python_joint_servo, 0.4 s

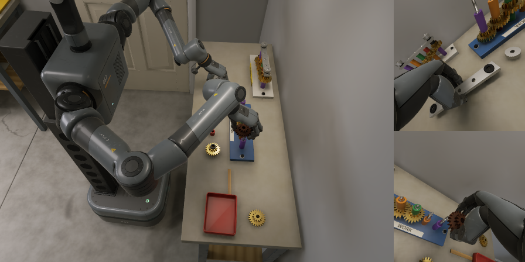R joints 77 58 -63 99 -119 77 -118, 600 -83 169, 0 0 -100, 100 -5 0, 45, tips 16 17 124, 26 77 125, 6 80 125, -15 70 121. L joints 24 88 -54 136 27 -57 81, 485 255 26, 0 0 -100, -100 -7 0, 20, tips 17 -27 123, 25 -64 125, 6 -64 125, -14 -64 121. Torso joints 640. Base. Camera 504 -673 981, -7 57 -82, 99 12 0
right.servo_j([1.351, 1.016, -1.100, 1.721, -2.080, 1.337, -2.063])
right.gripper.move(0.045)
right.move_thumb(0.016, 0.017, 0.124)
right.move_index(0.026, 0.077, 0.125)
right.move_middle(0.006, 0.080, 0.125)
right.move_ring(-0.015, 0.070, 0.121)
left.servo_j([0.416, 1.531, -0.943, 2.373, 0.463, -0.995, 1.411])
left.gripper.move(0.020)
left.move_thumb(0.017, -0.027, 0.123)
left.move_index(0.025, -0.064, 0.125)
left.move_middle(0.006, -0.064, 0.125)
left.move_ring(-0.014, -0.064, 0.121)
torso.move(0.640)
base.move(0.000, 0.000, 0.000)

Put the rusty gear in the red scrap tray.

right.servo_j([1.246, 1.243, -1.094, 1.850, -2.088, 1.313, -1.964])
right.gripper.move(0.030)
right.move_thumb(0.021, 0.060, 0.108)
right.move_index(0.024, 0.050, 0.116)
right.move_middle(0.006, 0.060, 0.119)
left.servo_j([0.417, 1.532, -0.942, 2.375, 0.463, -0.997, 1.412])
left.gripper.move(0.005)
left.move_thumb(0.020, -0.054, 0.113)
left.move_index(0.024, -0.048, 0.119)
left.move_middle(0.006, -0.057, 0.122)
left.move_ring(-0.014, -0.059, 0.119)
